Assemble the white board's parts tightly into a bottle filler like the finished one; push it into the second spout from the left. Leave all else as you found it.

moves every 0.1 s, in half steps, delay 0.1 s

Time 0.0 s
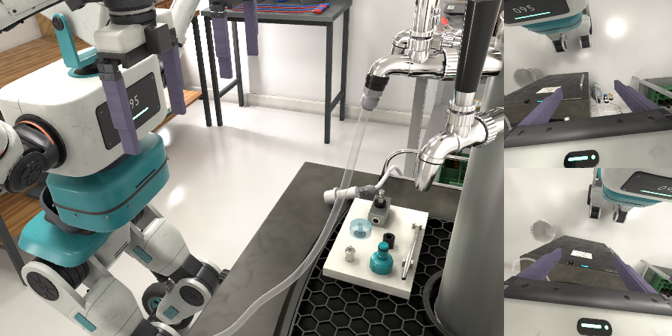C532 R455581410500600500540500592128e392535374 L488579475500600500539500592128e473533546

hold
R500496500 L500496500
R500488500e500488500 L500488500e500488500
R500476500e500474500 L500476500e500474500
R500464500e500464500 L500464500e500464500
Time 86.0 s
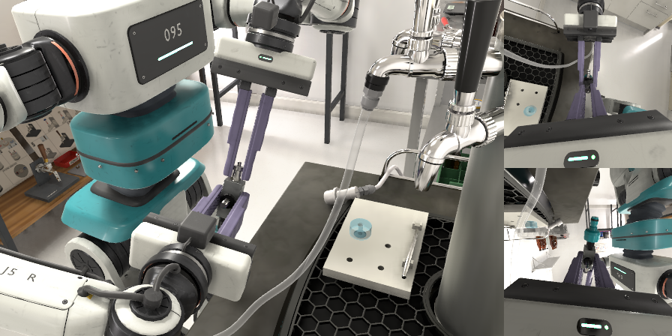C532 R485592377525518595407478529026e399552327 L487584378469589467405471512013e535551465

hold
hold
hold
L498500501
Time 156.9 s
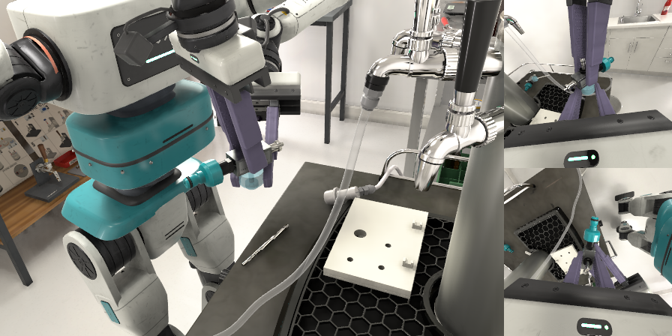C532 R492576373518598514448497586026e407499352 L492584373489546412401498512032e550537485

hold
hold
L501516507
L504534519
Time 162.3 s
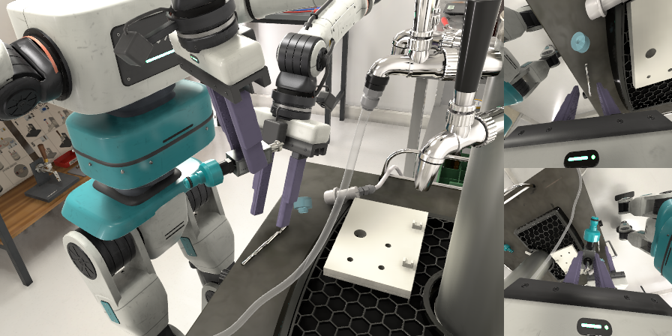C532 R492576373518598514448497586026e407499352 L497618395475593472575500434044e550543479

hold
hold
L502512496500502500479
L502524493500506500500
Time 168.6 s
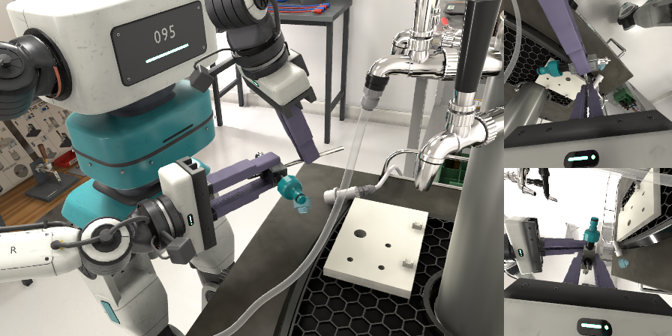C532 R501591392582500557500600500026e375574337 L515591398534593515461499592005e515506455

L487500495
L486500494
L482500492
L479500492
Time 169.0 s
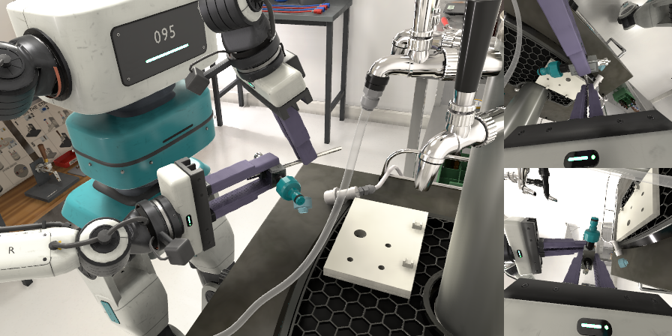C532 R501591392582500557500600500026e374573337 L514591398535592516460499592005e514506454

L475500491
L474500489497502506500
hold
hold
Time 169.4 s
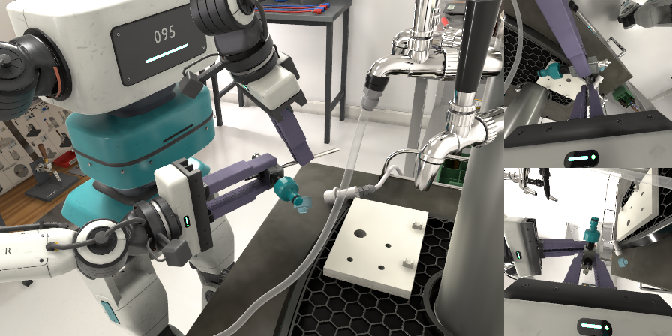C532 R500591392582500557500600500026e373573337 L512591397537592516460499592006e513506453

L489500497e500494506
L499500501
L506500503
L508500503
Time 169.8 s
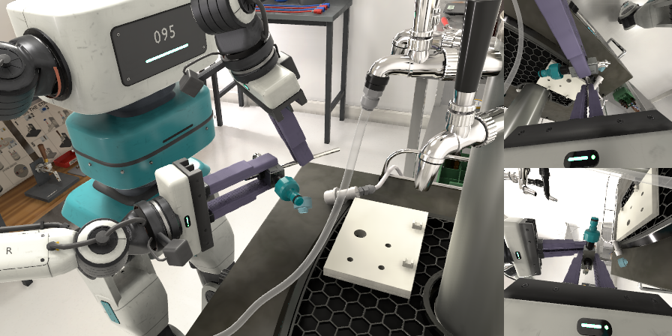C532 R500591392582500557500600500026e374573337 L512591397536592516461500592005e513505454

L506500503
hold
hold
hold
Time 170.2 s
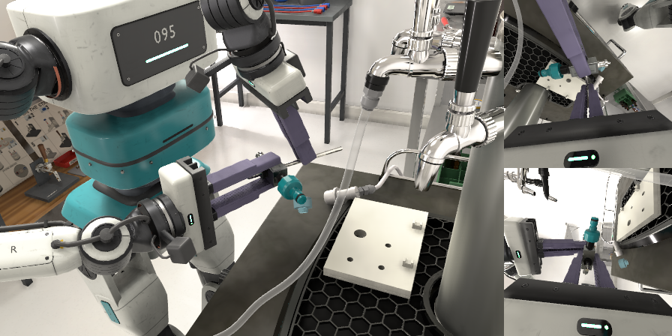C532 R501591393582500557500600500026e375574337 L513591398534593515461500592005e514505455

hold
L503500500
L504500502
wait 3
L503500500500500500540
L503500500500500500540
L503500500500500497540
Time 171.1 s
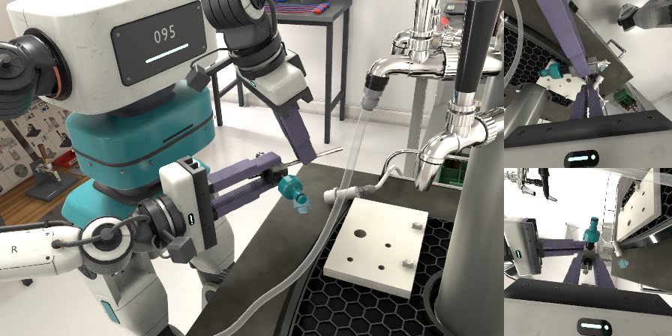C532 R502591393583500556500600500026e375574337 L514591398534593515461500592005e515505455

L503500500500500497540
L501500501500500500540
L503500503500500500540
L504500502500500500540
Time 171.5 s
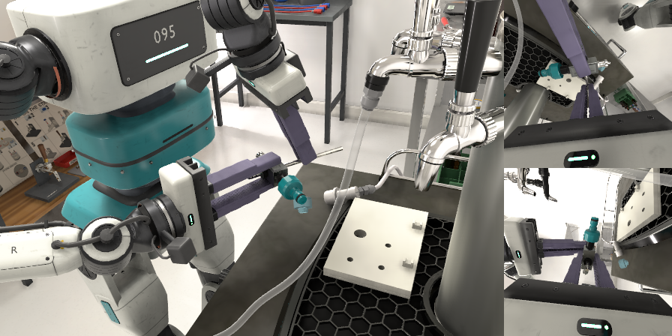C532 R501591393583500556500600500026e375574337 L514591398534593515461500592005e515505455

L500500500500500500526
hold
hold
hold
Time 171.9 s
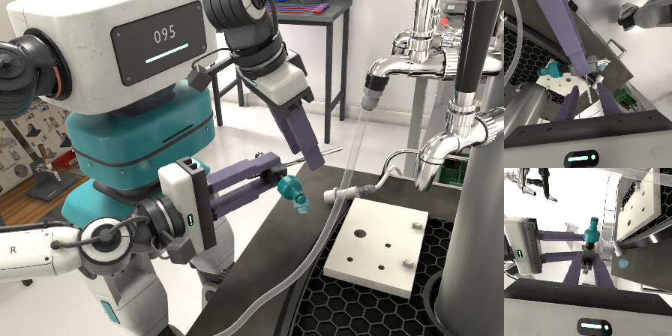C532 R501591392582500557500600500026e375574337 L514591398534593515461500592045e515505455

hold
L494488497
L486470494
R499498499501500507500 L483462499507514505500
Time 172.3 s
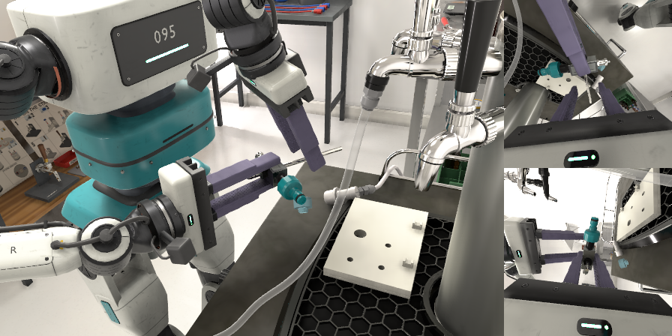C532 R501591392582500557500600500026e375574337 L514590398534593515461500592052e515505455

R497494494499498520500 L485468511518540513500
R497492491497496530500 L492486521523556522500
R498492489497498535500 L502506526523556522500e533514515
R498490489499500537500e505442490 L506516527522554521500
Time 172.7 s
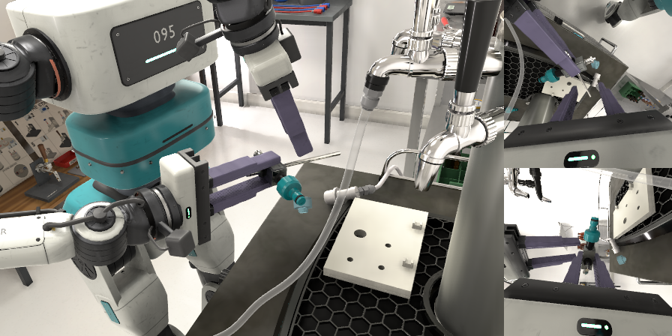C532 R501590391581511558487599499026e375566335 L510584400529594517487487598052e517505457

R495488486499500537500e510452493 L505520526520554522500
R495488486496500539500e513452493 L505520526518554522500e524514508
R496488484496502542500 L508520526518554522500e536526515
R494488481495506545500 L507518529517558525500e545538516
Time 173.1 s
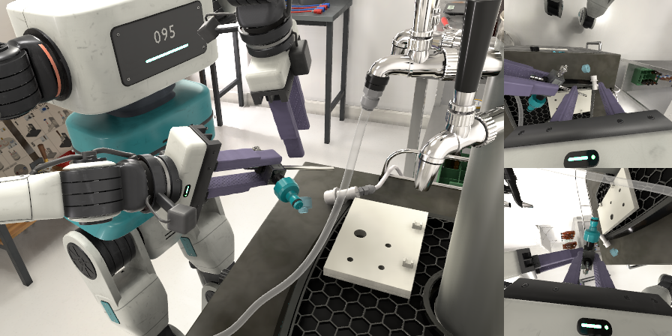C532 R500588389574535558460591496026e377554333 L512588405521596520530474592052e524509460

R491484478494508555500 L509524533517570530500e546540520
R490480474491512563500 L508528539519580535500e547544524
R487478471486516565500 L511530541517586539500e547548524
R485476473485518563500e579422509 L509536536515584540500e542550521
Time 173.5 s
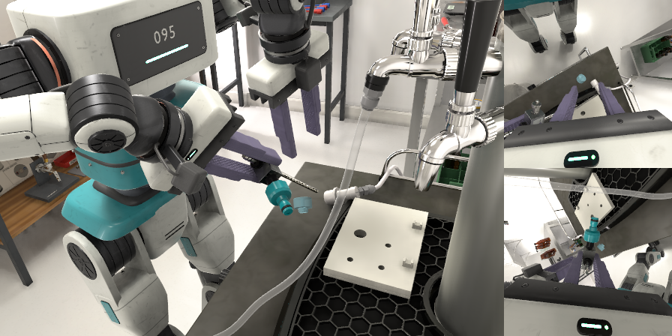C532 R498585384556565551426567495026e387540332 L513593412511596524577476559052e534518465

R485476473484520562500 L505552517511576536500
R484476474481522559500 L500566497509562530500
R485476475480520552500 L495568474505534517500
R488478481483518543500 L492562461
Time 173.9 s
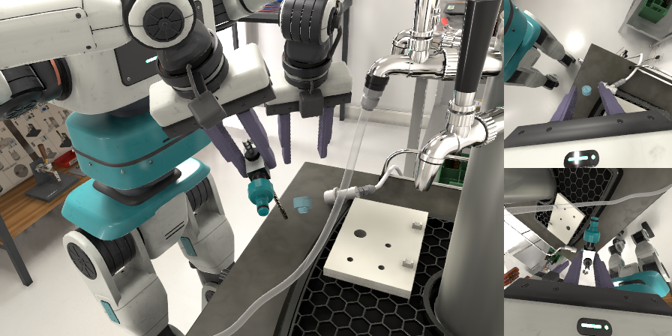C532 R494580377526591533404526502026e404523336 L515604417500595530600498505052e541530466

R489482485486514532500 L493550463
R493488490488510522500 L495536474499500499500
R496494496494504511500 L498516486
L499504496
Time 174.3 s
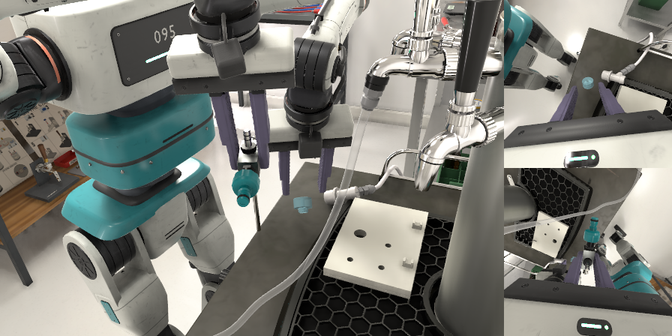C532 R492576373504598520401502512026e416514342 L513615409499595531600500501052e539538458

hold
hold
R501498501
L500500500500500500495
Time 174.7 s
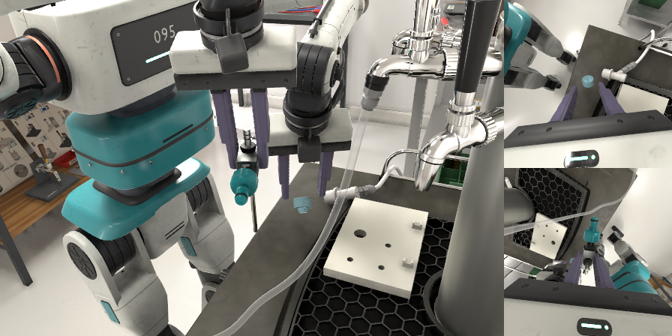C532 R492576373503598520401500512026e417514342 L513616409500595530600500501052e539538458

L500512503e501498504
L500528508497500500500
L501538513
L502544514
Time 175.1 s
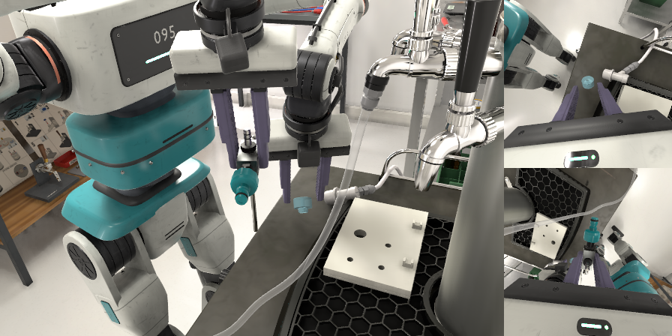C532 R492576373503598520401500512026e417514342 L513620410500596529600500501047e539539459

L501540513
L501532510
L500518506
hold
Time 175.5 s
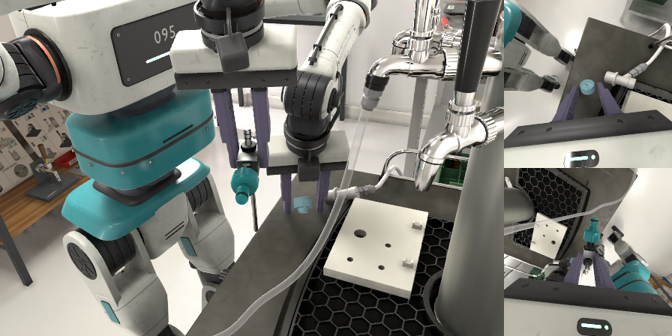C532 R492576373503598520401500512026e417514342 L513628413500596529600500501047e541543460

hold
L499500499500502500460
L500500500500502500460
L500500500500500500460
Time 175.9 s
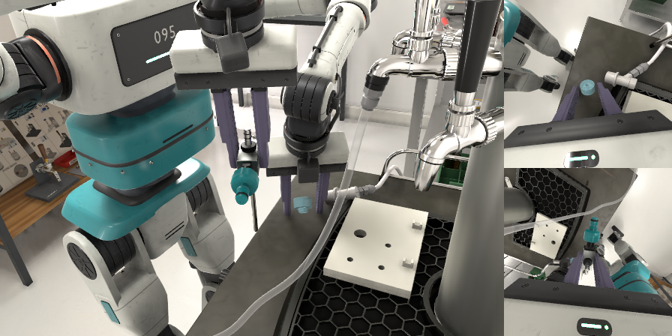C532 R492576373503598520401500512026e417514342 L513628413500596529600500500047e541544460

hold
L500498500500500500490
L500498500500500500490
L500500500500500500490
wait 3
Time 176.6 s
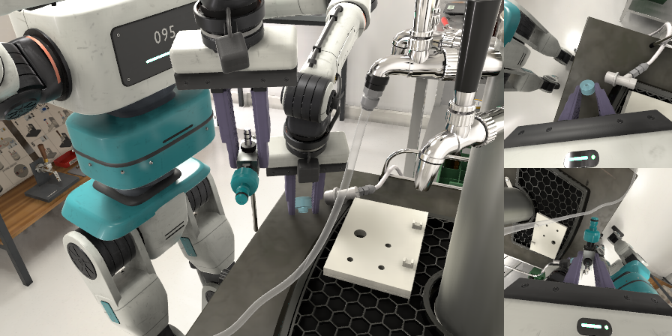C532 R492576373503598520401500512026e417514342 L513628413500596529600500500032e541544460

hold
L499482501
L500464503499504501500
L497454497490520507500e506472519
L492456491481540512500e513472532
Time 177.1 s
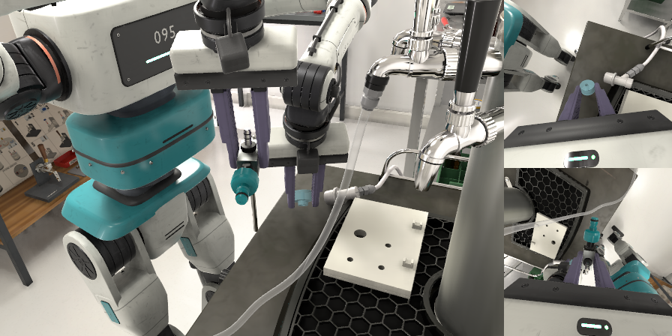C532 R492576373503598520401500512026e417514342 L513623413500596528600501497032e541542461

L486472483473562515500
L484494477467576514500
R500500500 L481504474464582511500
L481502471462586506500e522516545
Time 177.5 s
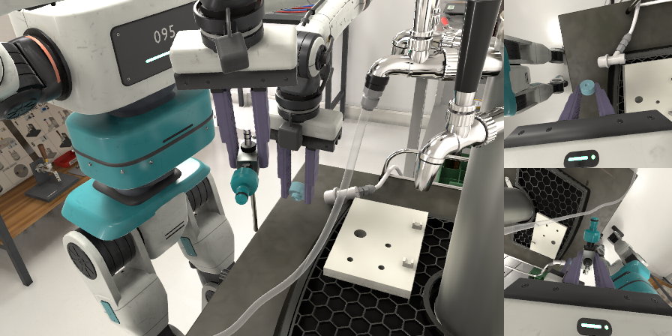C532 R492576373503598520401501512026e417514342 L510618408498600506586505449032e545539469

L480502472459586500500e520516545
L480502472459584494500e519516547
L483500472458584487500
L483500472458582481500
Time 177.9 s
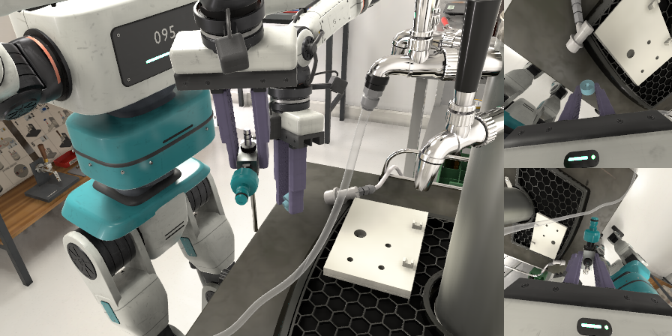C532 R492576373503598520401500512026e417514342 L506619402495597477536481409032e550543479

L480498472457580474500
L481498474457578469500
L481498474457574463500e509514533
Re500494503 L481498474456572459500e506514527
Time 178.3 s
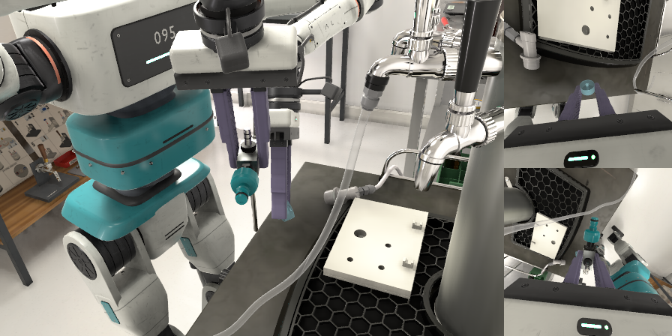C532 R492576373503598520401501512026e417514342 L502618396493587451473451417032e552548487

L481496474456568453500
L483494475455564449500
L483494475454560445500
L483494475454556439500
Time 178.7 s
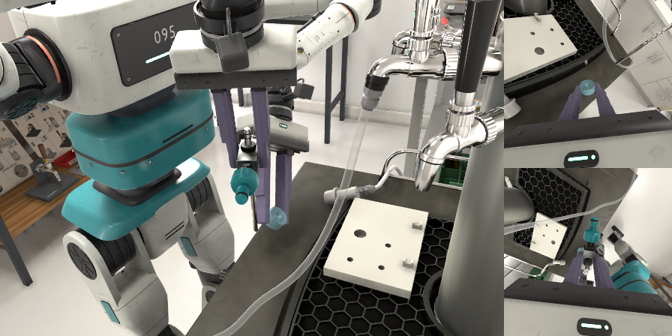C532 R492576373503598520401501512026e417513342 L498618390491569428421451463032e553552492

L483494472454550436500
L481494465456544438500
L484496447466530452500
L486498432478516471500
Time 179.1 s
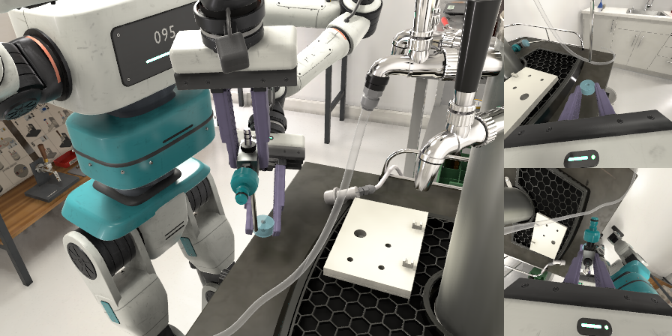C532 R492576373503598520401500512026e417513342 L494617384489547413401490507032e553562493

L488498437489508485500
L493500454
L498498477
L499498493
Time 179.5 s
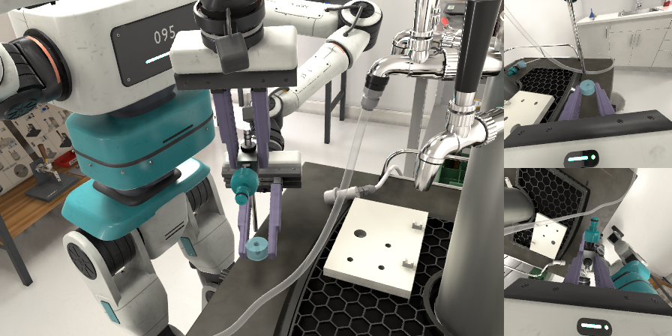C532 R492576373503598520401500512026e417513342 L492617371489542410401501513032e551565482

L501500499
hold
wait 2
L501498504
L503496506
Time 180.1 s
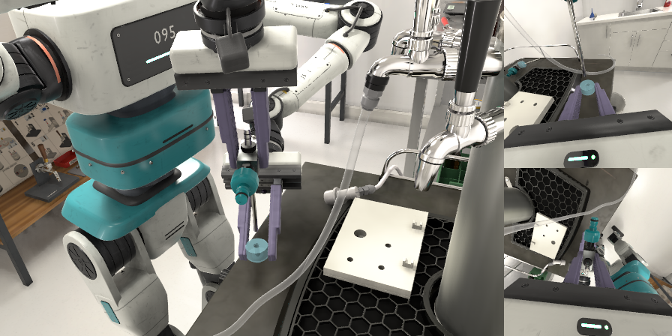C532 R492576373503598520401500512026e417513342 L492617371489542410401500512032e551565482

L501490504
L500484503501500501500
L500480500
L500480500
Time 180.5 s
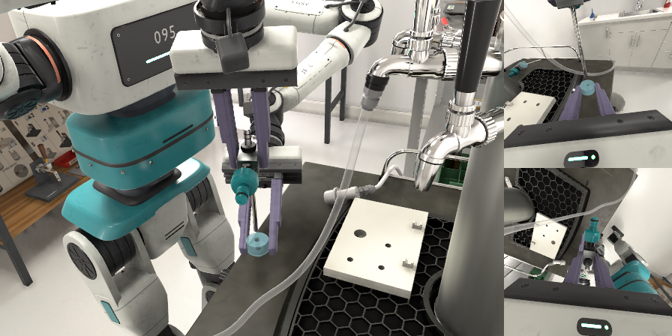C532 R492576373503598520401500512026e417513342 L492614372489543410401500512032e551563482

L500482500
L500486500
L499492499
hold
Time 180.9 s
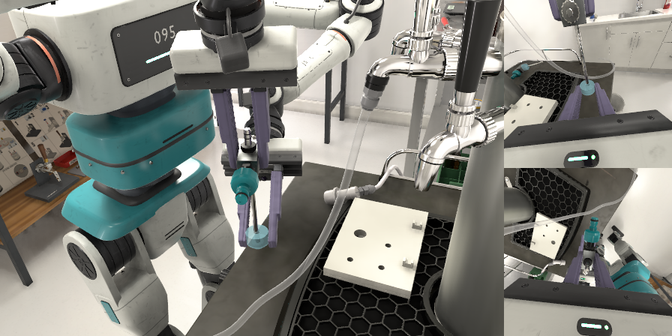C532 R492576373503598520401500512026e417513342 L492611372489543410401500512032e551560482

hold
hold
L500500500499500499500
L499498501
hold
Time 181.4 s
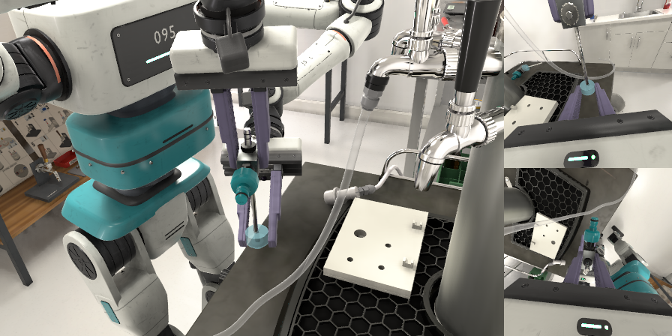C532 R492576373503598520401500512026e417513342 L492610372489542410401500512032e551560482

L500496500
L500496500
L500496500
L500496500
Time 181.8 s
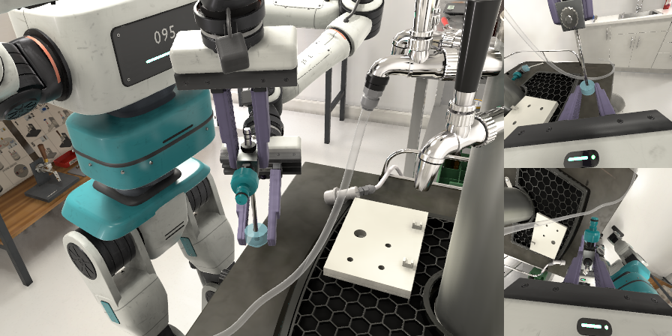C532 R492576373503598520401500512026e417513342 L492610372489542410401500512032e551559482

L500496500
L500494500
L500494500
L500492500
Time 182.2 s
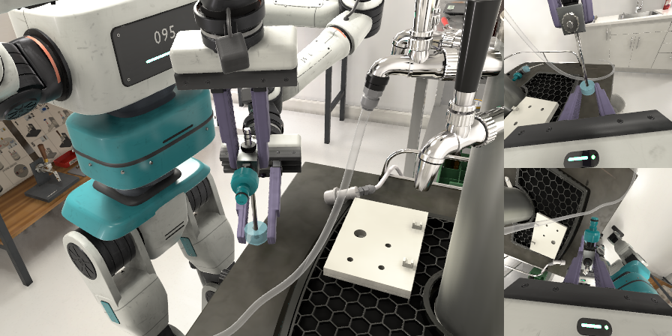C532 R492576373503598520401500512026e417513342 L492609372489542410401500512032e551558482

L500490500
L500484500
L500478500
L500472500
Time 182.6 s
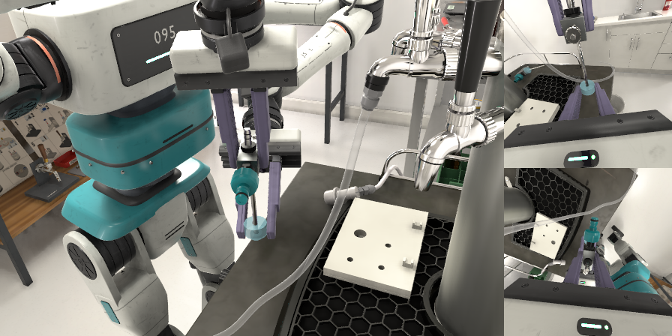C532 R492576373503598520401500512026e417513342 L492606372489542410401500512032e551556482

L499466501
L499464501
L500464500
L500468500
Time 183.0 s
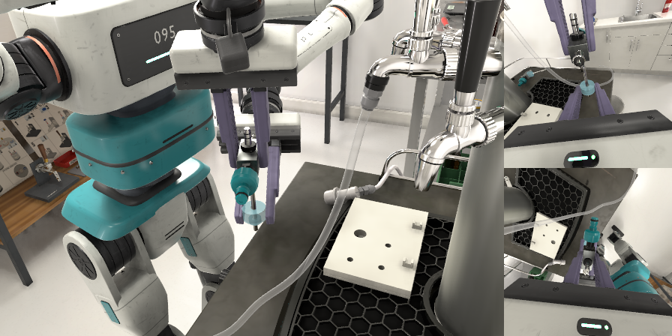C532 R492576373503598520401500512026e417513342 L492599372489543410401500512032e551550482

L500476500
L500488500
L499496501
hold
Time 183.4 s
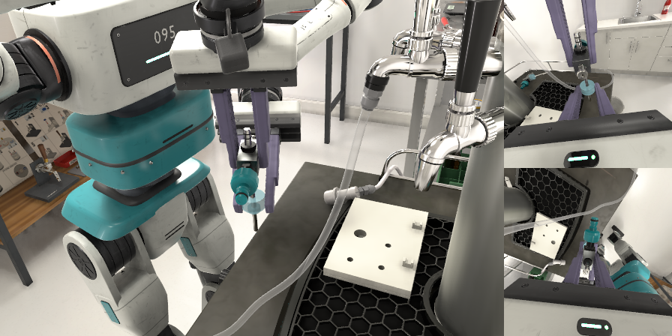C532 R492576373503598520401500512026e417513342 L492594372489542410401500512032e551545483

hold
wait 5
L499490501
L499480501
L500474503
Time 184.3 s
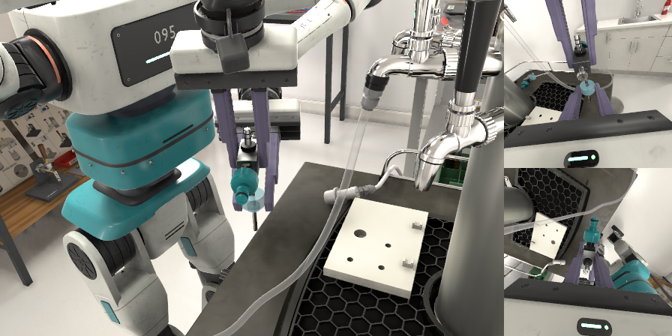C532 R492576373503598520401500512026e417513342 L492593372489542410401500512032e551544483

L500474503
L499476501
L500476500
L500480500
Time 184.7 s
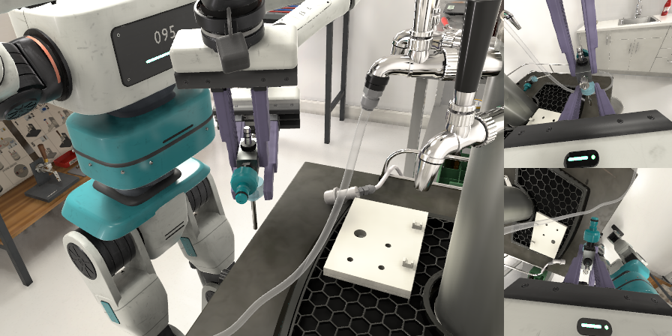C532 R492576373503598521401500512026e417513342 L492588372489543410401500512032e550539483

L500484503
L500488503
L499488501
hold
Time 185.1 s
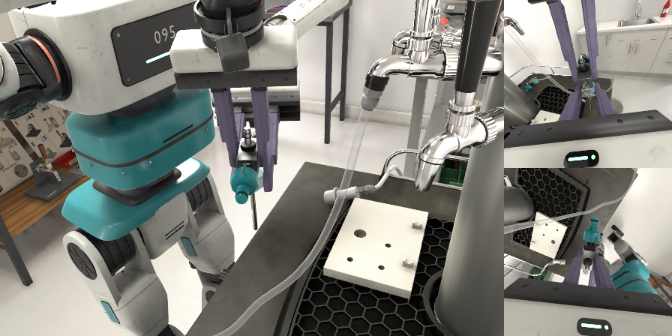C532 R492576374503598521401500512026e417513342 L492585372489543410401500512032e550536484

hold
hold
hold
hold
L500498500
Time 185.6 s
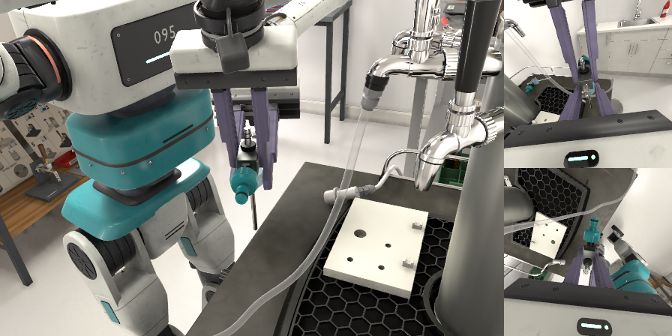C532 R492576373503598521401500512026e417513342 L492584372489542410401500512032e550536484

hold
L500494500
L500492500
hold
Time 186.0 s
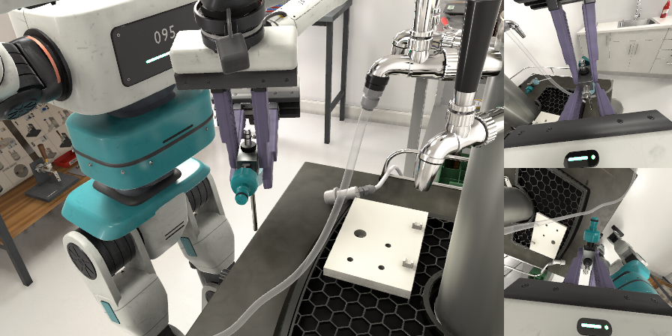C532 R492576373503598520401500512026e417513342 L492584372489542410401500512032e550535484

hold
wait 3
L501496501
L501492501
L500488500
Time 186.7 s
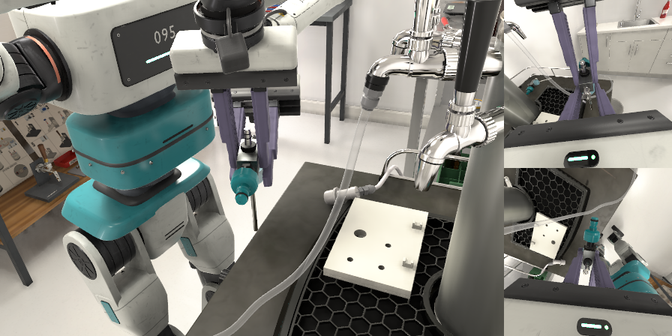C532 R492576373503598520401500512026e417513342 L492583372489542410401500512032e549534485

L500488500
L500486500
L500482500497500500500
L500478500
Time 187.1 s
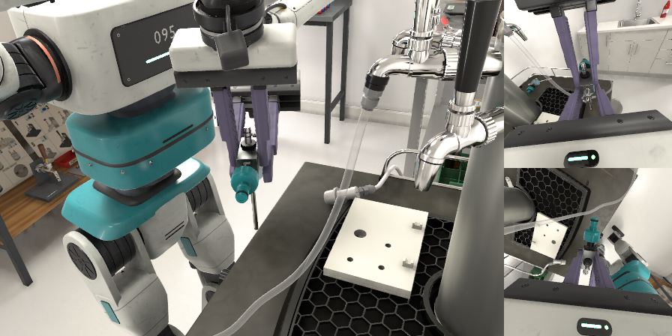C532 R492575373503598520401501512026e417513343 L492581372489544411401500512032e549532485

L499476501
L499478501
hold
L499490499
